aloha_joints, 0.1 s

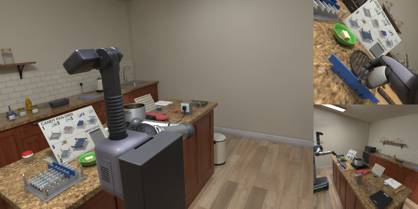R joints 125 112 54 125 -118 -52 22, 421 -365 86, 14 0 -99, 99 -2 14, 14, tips 13 26 104, 20 52 105, 5 53 105, -8 34 55. Torso joints 827. Base. Camera -494 485 657, 58 -78 -26, -81 -58 -8
[2.183, 1.952, 0.944, 2.174, -2.054, -0.907, 0.392, 0.17, 0.013, 0.026, 0.104, 0.020, 0.052, 0.105, 0.005, 0.053, 0.105, -0.008, 0.034, 0.055, 0.827, 0.000, 0.000, 0.000]

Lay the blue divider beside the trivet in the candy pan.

[2.169, 1.952, 0.899, 2.162, -2.087, -0.853, 0.398, 0.18, 0.013, 0.026, 0.104, 0.020, 0.052, 0.105, 0.005, 0.053, 0.105, -0.008, 0.034, 0.055, 0.827, 0.000, 0.000, 0.000]
